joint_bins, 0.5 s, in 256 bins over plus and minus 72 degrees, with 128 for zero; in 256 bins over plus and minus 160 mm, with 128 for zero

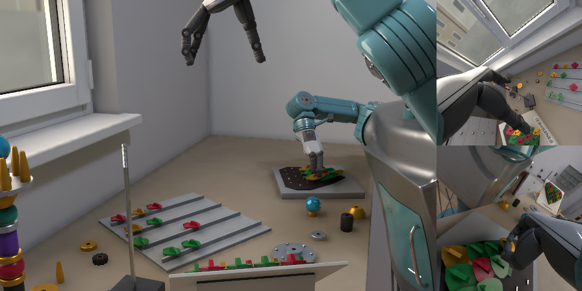R joints 126 121 -94 138 129 -90 -59, 266 -348 44, -15 4 -99, 13 99 2, 0, tips 18 36 106, 19 53 108, 6 45 63. L joints 159 16 -80 66 94 -106 52, 561 87 415, 0 0 -100, -100 0 0, 96, tips 15 12 123, 21 -106 124, 4 -106 125. Torso joints 80. Base. Camera 618 846 464, -5 -96 -26, -100 6 -1

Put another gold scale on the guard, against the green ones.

127 128 125 128 126 130 126 1 128 128 128 128 128 128 128 128 128 128 128 128 128 128 128 128 255 128 128 128 128 128 128 128 128 128 128 128 128 128
